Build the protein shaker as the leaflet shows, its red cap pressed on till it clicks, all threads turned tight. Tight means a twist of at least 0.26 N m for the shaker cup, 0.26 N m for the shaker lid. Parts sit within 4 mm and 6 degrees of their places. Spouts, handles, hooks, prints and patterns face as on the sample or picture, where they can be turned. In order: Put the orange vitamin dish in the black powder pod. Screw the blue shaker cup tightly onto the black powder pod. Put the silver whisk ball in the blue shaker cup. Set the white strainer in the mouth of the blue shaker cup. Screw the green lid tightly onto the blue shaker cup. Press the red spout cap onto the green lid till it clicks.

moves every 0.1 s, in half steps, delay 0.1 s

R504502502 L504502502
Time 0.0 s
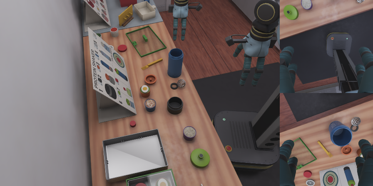C553 R533655456500600500488500401112t519434631i519566631m481566631r481434631e596612499 L576633368500600500512500599112t519566631i519434631m481434631r481566631e626576309

L503500499
L502500496502498501500
L499496487501494503500
L497492477503490503500e519504491
L497488464505486504500e530506484
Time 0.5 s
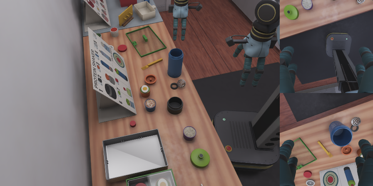C553 R533655456500600500488500401112t519434631i519566631m481566631r481434631e596612499 L576633366500600501510499599112t519566631i519434631m481434631r481566631e627577308

L498486454508482506500e540512477
L499484445510478506500e546518472
L500484437512474507500e552526468
L502486434517472507500e554534464
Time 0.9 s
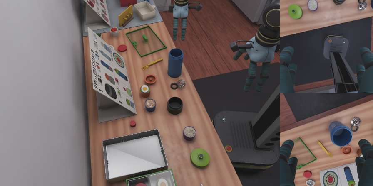C553 R533655456500600500488500401112t519434631i519566631m481566631r481434631e596612499 L575630358496600506499494600112t519566631i519434631m481434631r481566631e634580303

L502490432521472507500e555546460
R502500501 L506494433524474505500e554556459
L508500438526476504500e549566460
L511508448530480501500e540574460
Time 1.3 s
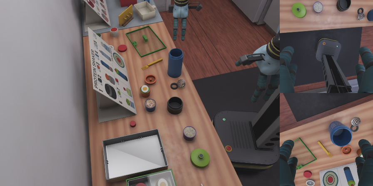C553 R533655456500600500488500401112t519434631i519566631m481566631r481434631e596613499 L575628348491598518485481597112t519566631i519434631m481434631r481566631e643589296

L510514461532486500500e529582462
L508520475533492499500e513590464
L505526493533498499500e495592470
L502528512531504498500e478594474
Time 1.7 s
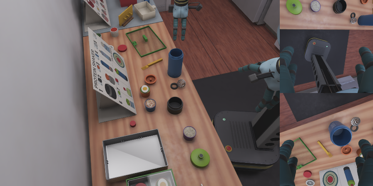C553 R533655456500600500488500401112t519434631i519566631m481566631r481434631e596612499 L576631343489593535479463591112t519566631i519434631m481434631r481566631e647603290

L500528530528512496500e458588481
L499526545521520496500e439584486
L498522558515526495500e423570492
L497518566508530497500e416550500
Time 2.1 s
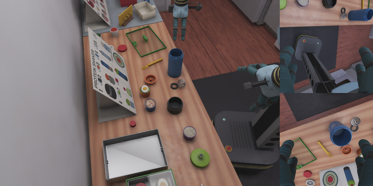C553 R533655456500600500488500401112t519434631i519566631m481566631r481434631e596612499 L576634347494588548484452586112t519566631i519434631m481434631r481566631e644613288

L499512571501532498500
L501508570494532500500e411514517
L503506566487530501500
L504504558480528502500
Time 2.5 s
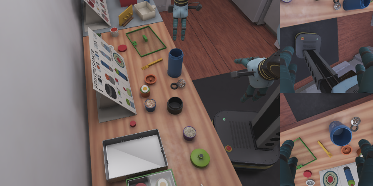C553 R533655456500600500488500401112t519434631i519566631m481566631r481434631e596612499 L575636359504588547500453588112t519566631i519434631m481434631r481566631e628620289

Re500496494 L504504547475526503500e434456524
R504502502 L503502534470522505500e451434525
L502500520467516506500e468412526
L501496509462512508500e477406525
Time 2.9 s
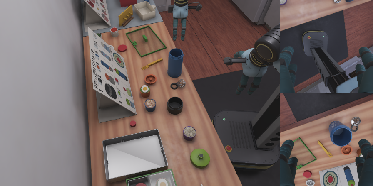C553 R533655456500600500488500401112t519434631i519566631m481566631r481434631e596612499 L575637365508593535512464592112t519566631i519434631m481434631r481566631e618615293

L500494496459506509500e485412526
L499494487464502509500e495424524
L499492482466498508500e500432522
L498492480471496507500e505440519
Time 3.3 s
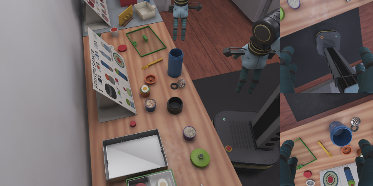C553 R533655456500600500488500401112t519434631i519566631m481566631r481434631e596612499 L575636363505599516516484597112t519566631i519434631m481434631r481566631e617603296

L498492478475496507500e508448518
L498492480480496507500e509456515
L499492482482496506500e508464512
L501494487488496504500e506470511
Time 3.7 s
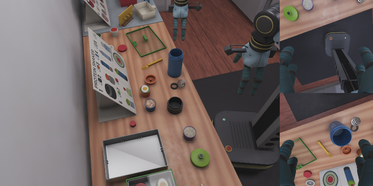C553 R533655456500600500488500401112t519434631i519566631m481566631r481434631e596612499 L574635360501600505514495599112t519566631i519434631m481434631r481566631e618598298

L501498492
hold
hold
hold
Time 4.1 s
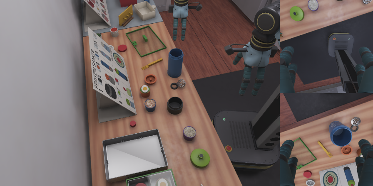C553 R533655456500600500488500401112t519434631i519566631m481566631r481434631e596612499 L574634358500600500513499599112t519566631i519434631m481434631r481566631e619595298

hold
hold
hold
L506502502
hold
L506502502
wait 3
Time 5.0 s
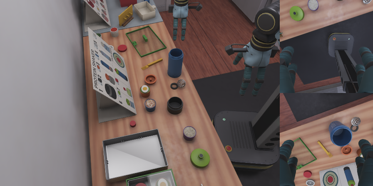C553 R533655456500600500488500401112t519434631i519566631m481566631r481434631e596612499 L574634359500600501513499599112t519566631i519434631m481434631r481566631e619595298

B505499507
B515498520
B527497536
B537496549
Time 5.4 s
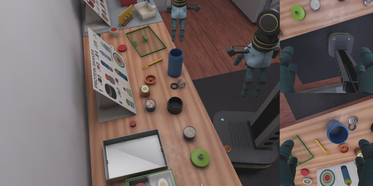C553 R527655450500600500493500400112t519434631i519566631m481566631r481434631e586612496 L573634355500600500507500600112t519566631i519434631m481434631r481566631e620595297

B543496558
B546496561
B544496559
L511500500499500502500 B539496553
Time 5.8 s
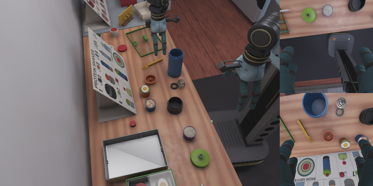C553 R502656428501600500511500401112t519434631i519566631m481566631r481434631e554612484 L563634342501600501490499599112t519566631i519434631m481434631r481566631e622595294

B531497542
B520498527
hold
hold
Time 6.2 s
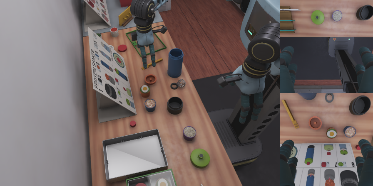C553 R492656415501600500519500402112t519434631i519566631m481566631r481434631e539612476 L561634335500600500481500598112t519566631i519434631m481434631r481566631e624595292

hold
L503500503
hold
hold
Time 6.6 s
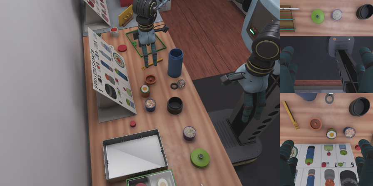C553 R494655416500600500519500402112t519434631i519566631m481566631r481434631e539612476 L563634336500600500481500598112t519566631i519434631m481434631r481566631e624595293

hold
hold
hold
hold
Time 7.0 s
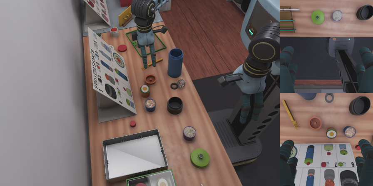C553 R493655416500600500519500402112t519434631i519566631m481566631r481434631e539612476 L562634336500600500481500598112t519566631i519434631m481434631r481566631e624595292

hold
hold
R503518508500492500500t500507500i500493500m500493500r500507500
R505538513500482500500t500512500i500488500m500488500r500512500
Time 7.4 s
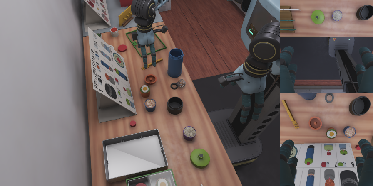C553 R493655416500600500519500402112t519434631i519565631m481565631r481435631e539612476 L562634336500600500481500598112t519566631i519434631m481434631r481566631e624595293

R506562522500470500500t500511500i500489500m500489500r500511500
R508580527500460500500t500511499i500489499m500489499r500511499
R507592531500454500500t500511500i500489500m500489500r500511500
R508600534500450500500t500503500i500495500m500495500r500505500
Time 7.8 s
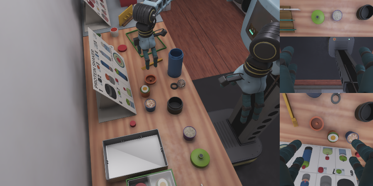C553 R494666419500600500538500407082t519452631i519550631m481550631r481450631e539617481 L562634336500600500481500598112t519566631i519434631m481434631r481566631e624595292

R508604534500450500500t500515500i500477500m500477500r500523500
R510606534500448500500t500504500i500495500m500495500r500505500
R510606532498448499500t500516498i500477497m500477497r500523497
R510604534499448502500t500495500i500507499m500507499r500493499
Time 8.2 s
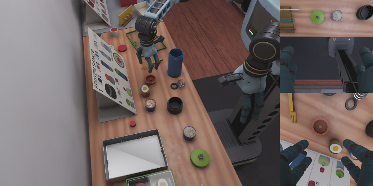C553 R494680423500600500559500419061t519461631i519537632m481537632r481463632e540622485 L562634336500600500481500598112t519566631i519434631m481434631r481566631e624595292

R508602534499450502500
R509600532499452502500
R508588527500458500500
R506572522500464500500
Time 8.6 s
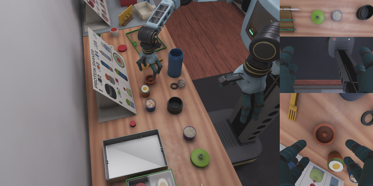C553 R496698429500600500580500440071t519456631i519543631m481543631r481457631e541631489 L562634336500600500481500598112t519566631i519434631m481434631r481566631e624595292

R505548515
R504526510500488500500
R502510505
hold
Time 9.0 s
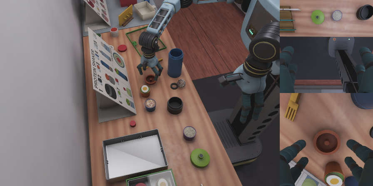C553 R496703430500600500586500448072t519456631i519544631m481544631r481456631e542633490 L562634336500600500481500598112t519566631i519434631m481434631r481566631e624595292

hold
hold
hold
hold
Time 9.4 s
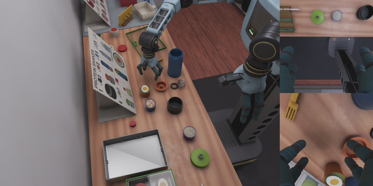C553 R496704431500600500586500448072t519456631i519544631m481544631r481456631e542633490 L562634336500600500481500598112t519566631i519434631m481434631r481566631e624595292

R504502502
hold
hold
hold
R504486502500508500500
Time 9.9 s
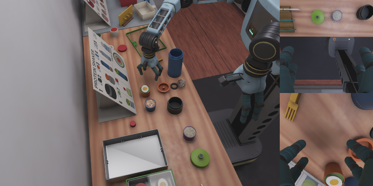C553 R496704431500600500586500448072t519456631i519544631m481544631r481456631e542633490 L562634336500600500481500598112t519566631i519434631m481434631r481566631e624595292

R508470497500516500500
R523460481500526500500
R541462463500536500500
R562476445500544500500
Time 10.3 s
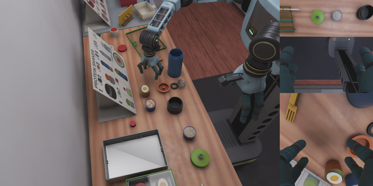C553 R498699429500600500581500441072t519456631i519544631m481544631r481456631e542631490 L562634336500600500481500598112t519566631i519434631m481434631r481566631e624595292

R572494435500548500500
R572514435500548500500
R566530439498546499500
R548542457498540499500
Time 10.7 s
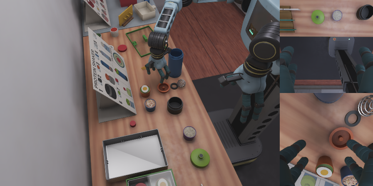C553 R507698421500600500566500425072t519456631i519544631m481544631r481456631e541631488 L562634336500600500481500598112t519566631i519434631m481434631r481566631e624595293

R530546475498532499500e497510481
R515536491500522500500e498506488
hold
hold
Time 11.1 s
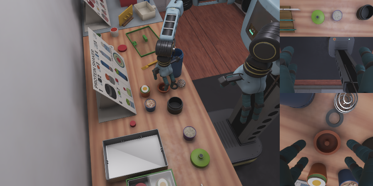C553 R513704415500600500550500413072t519456631i519544631m481544631r481456631e540634484 L562634336500600500481500598112t519566631i519434631m481434631r481566631e624595293

hold
R502504501
hold
R502506501
